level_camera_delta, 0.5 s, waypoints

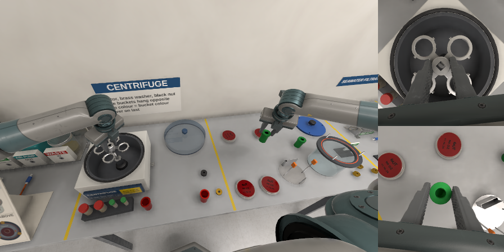R 383 563 502, 13 94 32, 92 0 -39, 41. L -344 543 402, -30 94 16, 49 0 87, 33. Base. Head -18 46. Camera 747, 0 72 69, 100 0 0

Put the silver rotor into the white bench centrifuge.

R501500500500500500490 L497531504500497500467 B500500500
